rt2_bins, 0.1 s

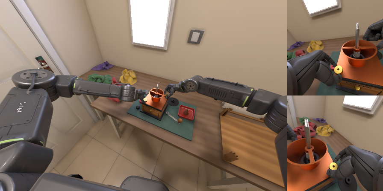R 607 -53 128, -16 39 -91, 93 36 -2, 15, tips 16 20 104, 14 56 105, 6 38 53, -8 35 48, -18 34 44. L 539 84 130, 12 -42 -90, -96 -28 1, 15, tips 11 -21 103, 12 -60 105, 6 -37 53, -8 -36 47, -18 -35 43. Base. Camera 134 15 574, 70 12 -70, 18 -98 0

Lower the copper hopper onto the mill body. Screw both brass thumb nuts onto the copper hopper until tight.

0 128 128 128 129 127 157 197 128 132 128 128 124 129 127 129 131 128 127 132 129 127 131 128 127 128 129 127 157 207 128 126 128 128 129 128 127 128 134 128 130 134 128 130 133 128 128 128
